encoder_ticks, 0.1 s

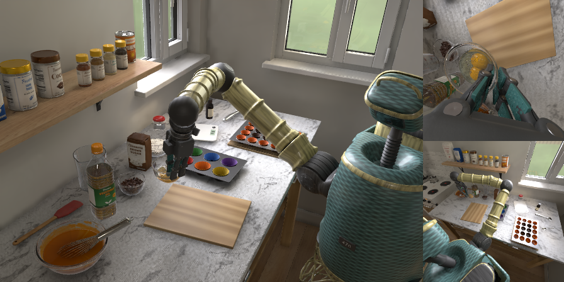R joints 164 59 37 111 116 103 42, 572 -438 226, -2 -19 -98, 11 97 -20, 10. Torso joints 435. Base. Camera 1221 391 913, -61 -63 -48, -73 68 4
3912,2716,2474,3307,3370,3216,2528,10,435,0,0,2048

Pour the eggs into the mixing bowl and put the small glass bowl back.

3866,2672,2470,3239,3376,3182,2564,0,435,0,0,2048
